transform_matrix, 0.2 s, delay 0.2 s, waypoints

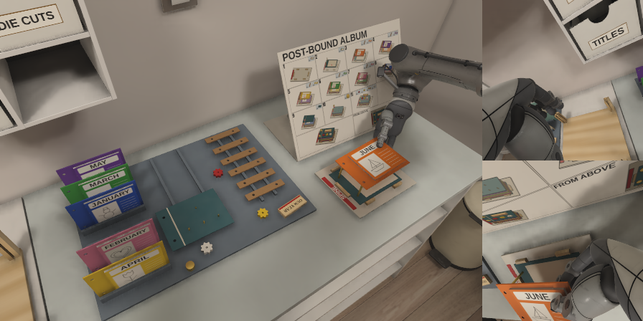R 349 -595 857, -17 98 -8, 8 -7 -99, 0, tips 17 42 134, 24 59 136, 6 58 135, -12 56 132. L 673 250 1166, 0 0 -100, -100 0 0, 104, tips 9 10 133, 25 -112 135, 7 -113 135, -11 -113 131. Base. Camera 280 118 1473, 40 -54 -74, -81 -59 0
right matrix: 0.982 0.083 -0.172 0.349 0.177 -0.069 0.982 -0.595 0.070 -0.994 -0.082 0.857; gripper: 0.000; thumb: 0.017 0.042 0.134; index: 0.024 0.059 0.136; middle: 0.006 0.058 0.135; ring: -0.012 0.056 0.132
left matrix: 0.000 -1.000 -0.002 0.673 -1.000 0.000 0.002 0.250 -0.002 0.002 -1.000 1.166; gripper: 0.104; thumb: 0.009 0.010 0.133; index: 0.025 -0.112 0.135; middle: 0.007 -0.113 0.135; ring: -0.011 -0.113 0.131
base: 0.000 0.000 0.000

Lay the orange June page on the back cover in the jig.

right matrix: 0.983 0.076 -0.164 0.350 0.170 -0.074 0.983 -0.595 0.063 -0.994 -0.085 0.848; thumb: 0.016 0.082 0.112; index: 0.019 0.032 0.122; middle: 0.006 0.047 0.129; ring: -0.011 0.053 0.130
left matrix: 0.000 -1.000 -0.001 0.673 -1.000 0.000 0.001 0.250 -0.001 0.001 -1.000 1.166
